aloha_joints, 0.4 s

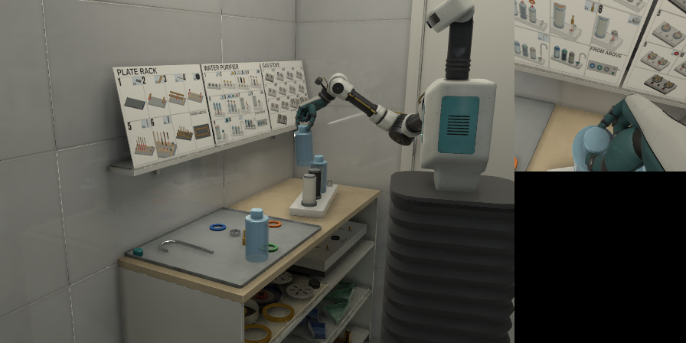R joints 29 59 102 56 -83 45, 516 -475 355, 17 32 -93, 89 -46 1, 22, tips 14 21 124, 15 70 125, 6 45 62, -10 43 56, -22 42 51. Torso joints 425. Base. Camera 126 1499 654, 28 -93 -24, -96 -28 0
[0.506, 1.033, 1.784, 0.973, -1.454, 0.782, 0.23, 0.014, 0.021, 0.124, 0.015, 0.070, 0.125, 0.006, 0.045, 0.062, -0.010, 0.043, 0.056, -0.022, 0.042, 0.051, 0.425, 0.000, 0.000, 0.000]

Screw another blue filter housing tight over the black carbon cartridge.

[0.509, 1.030, 1.784, 0.970, -1.458, 0.781, 0.07, 0.016, 0.035, 0.121, 0.017, 0.056, 0.122, 0.006, 0.045, 0.063, -0.010, 0.042, 0.056, -0.021, 0.042, 0.051, 0.425, 0.000, 0.000, -0.074]
